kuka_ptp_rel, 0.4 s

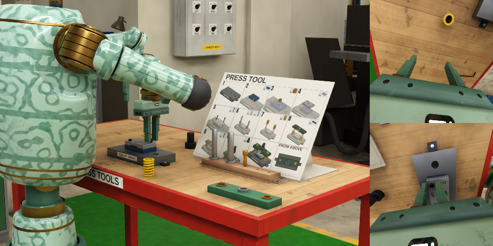R joints 72 15 -83 112 112 -124 -152, 349 -7 73, -2 -1 -100, -95 -32 2, 20. L joints 84 62 -75 114 126 -118 15, 431 303 159, -1 0 -100, -97 -26 0, 72. Torso joints 350. Base. Camera -397 -1616 439, 47 87 -18, 88 -47 0

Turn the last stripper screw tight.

R: PTP_REL {A1 0.00, A2 -0.09, A3 0.06, A4 -0.11, A5 0.11, A6 -0.03, A7 -0.45}
R: GRIP(0.4)
